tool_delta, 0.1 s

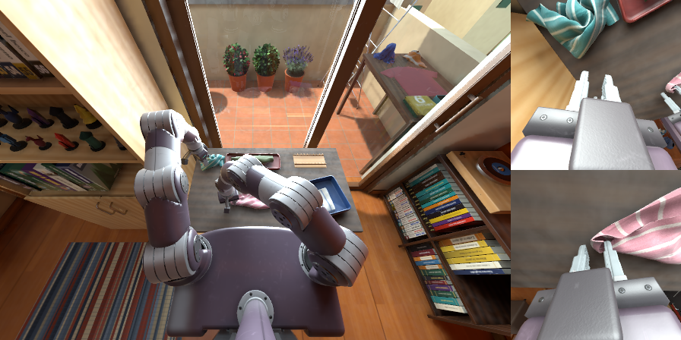R -130 865 341, 0 100 -1, 97 0 24, 28. L -280 754 533, 0 100 9, 77 6 -64, 26. Base. Head 0 57. Camera 894, 0 84 54, 100 0 0

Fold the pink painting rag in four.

R501501495500500499514 L500500500 B500500500 E499500
